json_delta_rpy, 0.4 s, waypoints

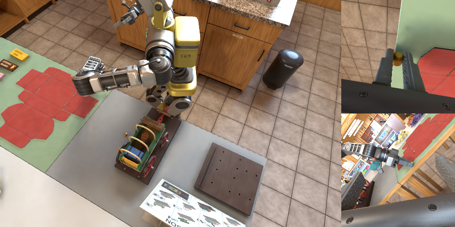R 328 -347 152, 57 82 -1, 66 -47 -59, 110. L 466 -19 4, 31 -20 -93, 55 84 0, 16. Base. Camera 24 735 953, -2 -48 -88, -100 1 2

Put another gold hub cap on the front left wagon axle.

{"right": {"position": {"x": -1.0, "y": -0.3, "z": 0.2}, "rotation": {"roll": 0.0, "pitch": 0.1, "yaw": 0.0}}, "left": {"position": {"x": 0.1, "y": 10.0, "z": 40.0}, "rotation": {"roll": -0.1, "pitch": -0.1, "yaw": 17.2}, "grip": 0.07}}
